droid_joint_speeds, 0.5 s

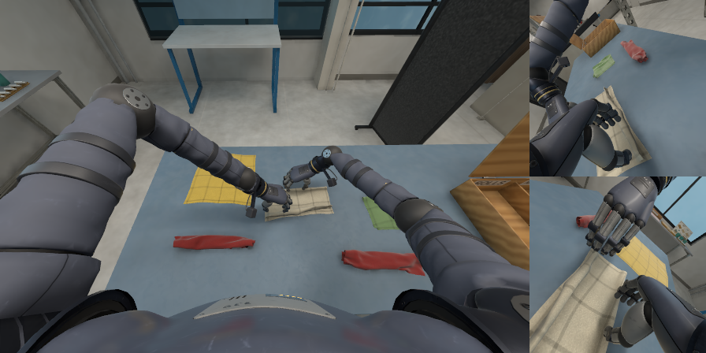R joints 45 29 -59 63 91 -66 -78, 542 -142 41, 0 0 -100, -5 100 0, 53, tips 15 13 124, 21 81 125, 4 81 125, -13 81 121, -28 83 109. L joints 95 6 -143 96 60 0 30, 420 -43 83, 0 0 -100, -6 100 0, 53, tips 15 -13 124, 21 -81 125, 4 -81 125, -13 -81 122, -28 -83 109. Torso joints 834. Base. Head 0 54. Camera 123 0 715, 58 0 -81, 0 -100 0

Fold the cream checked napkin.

[-0.03, -0.06, 0.01, -0.13, 0.00, 0.03, -0.11, 0.45, 0.000, 0.000, 0.000, 0.000, 0.000, 0.000, 0.000, 0.000, 0.000, 0.000, 0.000, 0.000, 0.000, 0.000, 0.000, 0.00, 0.00, 0.00, 0.00, 0.00, 0.00, 0.00, 0.45, 0.000, 0.000, 0.000, 0.000, 0.000, 0.000, 0.000, 0.000, 0.000, 0.000, 0.000, 0.000, 0.000, 0.000, 0.000, 0.000, 0.000, 0.000, 0.000, 0.00, 0.00]
